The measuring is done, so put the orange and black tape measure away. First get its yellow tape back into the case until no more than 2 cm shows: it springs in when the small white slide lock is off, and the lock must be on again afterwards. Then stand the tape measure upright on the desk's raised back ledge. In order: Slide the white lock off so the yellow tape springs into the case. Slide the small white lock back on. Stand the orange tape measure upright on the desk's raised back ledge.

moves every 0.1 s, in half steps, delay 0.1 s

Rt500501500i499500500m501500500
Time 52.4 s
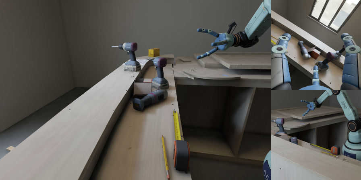C522 R588518446401507485486506599142t500418647i571541647m429541647e629472382

R495502491504496499500t500512500i490494500m510494500
R487504477509492495500
R475506460516486492500t500511500i491495500m509495500
R465510443524480489500t500507499i491495499m509495499
R459514434526474491500t500506500i491495500m509495500
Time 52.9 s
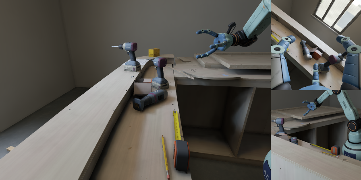C522 R585519439403512479478498598122t500431647i560535647m440535647e627471380

R459518432526472491500t500505500i491495500m509495500
R459520432527472492500t500506500i490494500m510494500
R459520432527472492500t500507500i490494500m510494500
R457522433528472494500t500508500i490494500m510494500
R457524434528472496500t500508500i490494500m510494500
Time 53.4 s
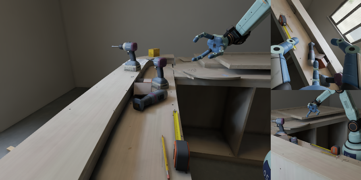C522 R572525418414529459452474584091t500442647i544526647m456526647e620467368

R459526434527472497500t500508500i490494500m510494500
R459526434525472498500t500508500i490494500m510494500
R460526436525470499500t500508500i495497500m505497500
R461528438526470501500t500511500i495497500m505497500
R461528439526470501500t500512500
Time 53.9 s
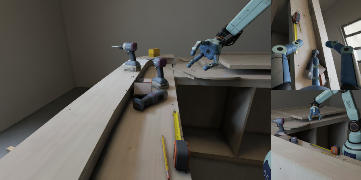C522 R561533400427541446432456559066t500454647i534519647m466519647e616465359

R461528439524470502500t500503499i494496498m506496498
R462528441524470502500t500513496i481489493m519489493
R465528443525470504500t500505499i494497498m506497498
R466528446524470506500t500514497i487493496m513493496
R466528446522470507500t500497502i511506504m489506504
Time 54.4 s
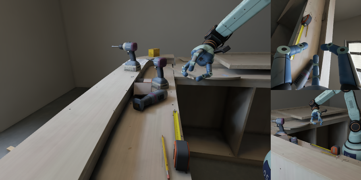C522 R552541384442552438421444526037t500468645i521512643m479512643e614464353

R467528448522468507500i510506503m490506503
R469528449522468507500
R472528451522468507500
R473526454520470508500
R474526456519468510500
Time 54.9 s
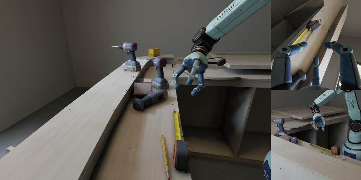C522 R545549371456561434422437494055t500464646i530518646m470518646e612464351

R474526458519468510500
R475526460519468510500
R478524461519468512500
R481524464517468513500
R482524468517468511500
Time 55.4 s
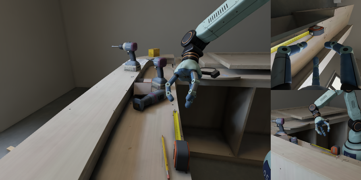C522 R538556360469569434436434461055t500464646i531518646m469518646e609465350

R483522470517468511500
R483520470515466514500
R487520475515468514500
R489520476515468514500
R491518480514468514500
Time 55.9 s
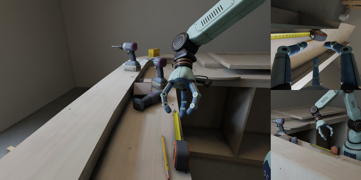C522 R534563352482576438463436432055t500464646i531518646m469518646e605467350

R492516484513468512500
R493512487510474511500
R497508492507482508500
R501506496
hold
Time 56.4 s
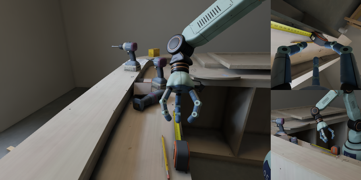C522 R533566349488580441484440422055t500464646i531518646m469518646e603467349

R500500500500500500500
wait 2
R501508491
R501522478
R499536468
R495548463500502500500
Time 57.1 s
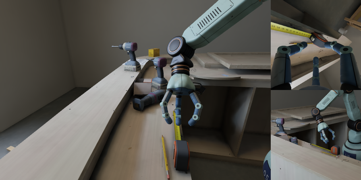C522 R534568347488580441484440422055t500464646i531518646m469518646e602467349

R494548466
R496540470
R496528476
R498518482
R498510488
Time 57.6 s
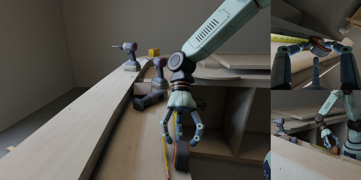C522 R532579339488580441483440422055t500464646i531518646m469518646e598469349

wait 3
Rt500501500
Rt500504500i496498500m504498500
hold
Rt500499500i496498500m504498500
Rt500498500i496498500m504498500
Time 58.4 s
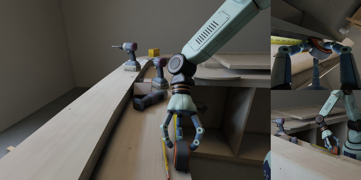C522 R532580337487580441483440422050t500466647i529517646m471517646e597470349

Ri496498500m504498500
Ri496498500m499500500
Rt500507498i492495497m508495497
Rt500519494i478487489m523487489
Rt500529488i467481479m535481479
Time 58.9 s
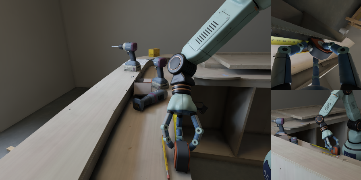C522 R532580337487580441483440422047t500465646i525515647m473515646e597470349

Rt500528487i465481476m535481477
R499498498504500499500t500525488i466483477
R499498498508500499500t500516493i465485477m535482476
R499498498512500498500i465486477m536483476
R500496500512500498500i465487477
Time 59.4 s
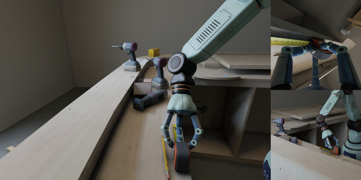C522 R532580337488583445483444419032t500478642i522509645m476511645e599469348

R500496500510500499500i465488477
R500498500
Ri464489477m537485476
hold
Rt500515493i465488477m535484476
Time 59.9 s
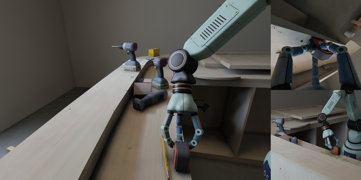C522 R532580337489586450482449416032t500478643i522509645m476511645e600468347

Rt500507498i482493492m519493492
R501500502t500499500i500499500m500500501
Rt500498500i502501500m498501500
R501500502t500496500i503503500m497502500
R501496502t500490501i508507500m493505499
R501488502t500489502i509509500m492507500
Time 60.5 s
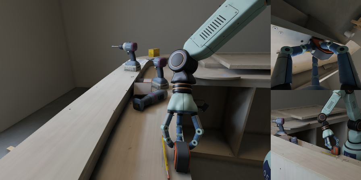C522 R532580337489586450482449416038t500475643i525510645m473512646e600468347

R500482500t500491503i507507501m495506501
R499480498500498500500t500495502i503504501
R499480498
R499478498502498499500
R499480496
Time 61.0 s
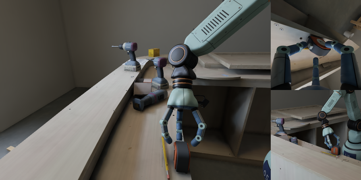C522 R532575337490586450483449416059t500463646i533519646m467519646e602467346

R498480494t500499500
R498484494500498500500
R498488494
R499492496
hold
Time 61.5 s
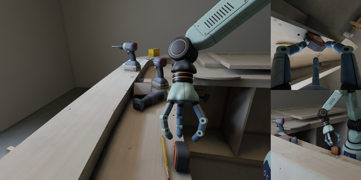C522 R532571336490586451484450415059t500462646i533519646m467519647e605466345

hold
R499500498
R498500488502498499500
R496502478502496499500
R498508484
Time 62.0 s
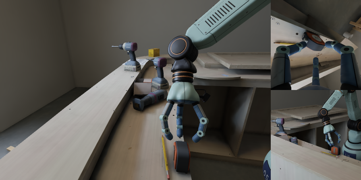C522 R531570334491587451485450415060t500462646i533519646m467519647e605466345

R501514496
R501518502
R501520504
R501516502t500498501
R499506503t500497501
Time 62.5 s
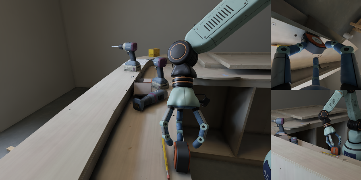C522 R531574333492587451485451414058t500464646i533519646m467519647e603467345

R499494504
R501488508498500501500t500496502
R503494516t500498501
R503508520496500501500
R502530516494500500500t500501499
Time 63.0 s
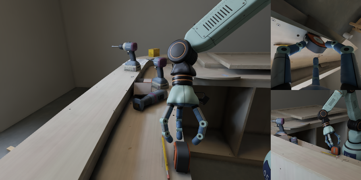C522 R532573336491586450486450415060t500461647i533519646m467519647e603466345

R501544508
R501532502
hold
hold
hold
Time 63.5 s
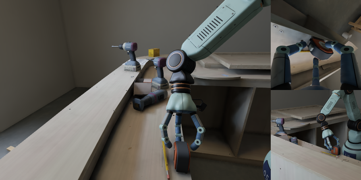C522 R532580338491585448486447416060t500462646i533519646m467519647e599469347

Rt500504500i496498500m504498500
hold
Rt500504500i496498500m504498500
Rt500504500i496498500m504498500
Rt500504500i496498500m504498500
Rt500504500i496498500m504498500
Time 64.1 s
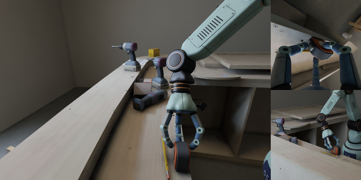C522 R532580338491585448486448416047t500468646i528516646m473516646e599469347

Rt500504500i496498500m504498500
Rt500504500i496498500m504498500
Rt500504500i496498500m499500500
Rt500504500i501500500m499500500
Rt500504501
Rt500499500i498499499m502499499
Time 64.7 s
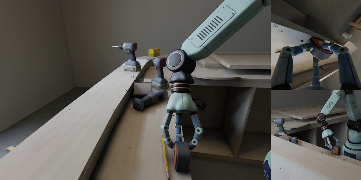C522 R532580338491585448486448416041t500474647i525514647m473515647e599469347

Rt500502499i493497498m507497498
R500500500498500501500t500505497i489494496m511494496
R498498501t500507497i489494496m511494496
R495486504
R491470505500502500500i489496496
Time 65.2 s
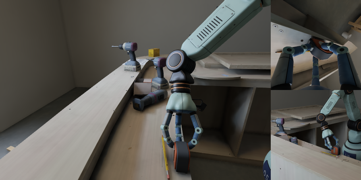C522 R532579338491585448486447417036t500476645i524512646m475513646e599469347

R484444508500510500500m511496496
R479424512500520500500
R470418517500530500500t500506498i489495496m512496496
R464424517500534500500
R452430521498536501500
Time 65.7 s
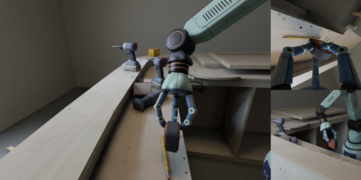C522 R526562341482585450471447420036t500476645i524512646m475513646e606466345

R445436524498536501500
R436444529500536500500
R429454532500536500500
R419464535499536503500i488496496
R413474535499534503500
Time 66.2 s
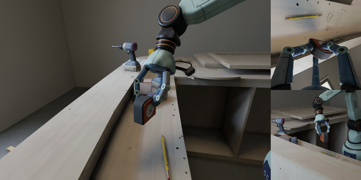C522 R508547349467585459446448434036t500476645i524512646m475513646e606465345

R409480537501534502500
R407488537501534502500
R407496537501534502500
R405502538499534503500
R407510537499532503500
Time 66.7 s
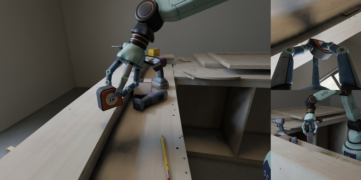C522 R480544360455585473427448456036t500476645i524512646m475513646e589474350

R410516534501532502500
R420522531501532502500i487497495
R434524524501528502500
R457520515501516502500
R474514511
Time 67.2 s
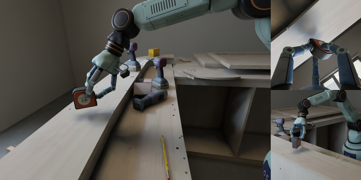C522 R461550368450585484418448475036t500476645i523513646m475513646e575485353

R487506507
hold
hold
hold
R500514500
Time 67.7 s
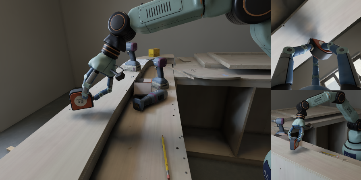C522 R459550369450585485419447475036t500476645i523513646m475513646e574486354

R500526500
R500528500
R502522499
R502516499t500505499m513497496
R500510500
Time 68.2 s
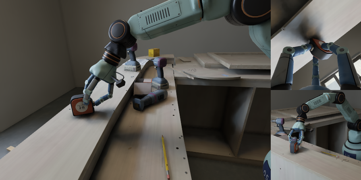C522 R459557368450585485419447475036t500476645i523513646m475513646e573487354

hold
hold
Rt500503499i490497497m510497497
R503500501t500501499i497499499m503499499
R503498501t500499500i501500500m499500500
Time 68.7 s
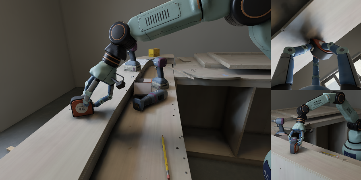C522 R459557368449585485419447475036t500477646i523513646m475514647e573487354

Rt500497500i503501500m497501500
R503496501t500495500i504502500m496503500
R504494501t500480501i515509500m486509500
R507488502t500471501i523514500m477514500
R511478502t500463501i530519500m470518500
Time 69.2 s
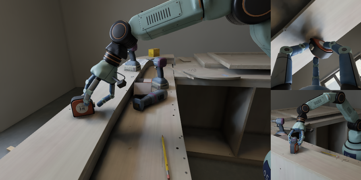C522 R460556369449585485419447475057t500465647i532518647m467519647e573487354

R519462506t500462500i533520500m467519500
R526446508t500473500m476514499
R529438509i515509499
R529434509t500492499
R524434508
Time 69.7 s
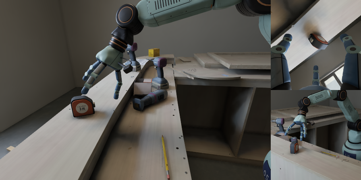C522 R466543371449585485419447475142t500421647i570540647m430540647e579481353

R522438507t500498499
R517454505
R510470503
hold
R500498500
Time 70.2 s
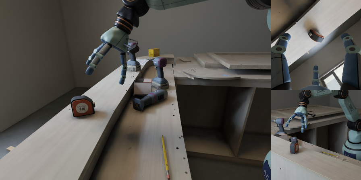C522 R471531372449585485419447475142t500418646i571541647m430541647e585477353

hold
hold
hold
hold
hold
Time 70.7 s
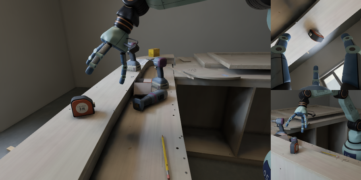C522 R471531372449585485419447475142t500418646i571541647m430541647e585477353

hold
hold
hold
hold
hold
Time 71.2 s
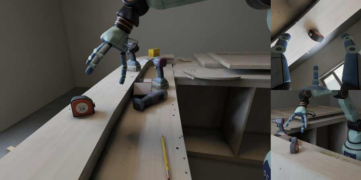C522 R471531372449585485419447475142t500418646i571541647m430541647e584477353

done
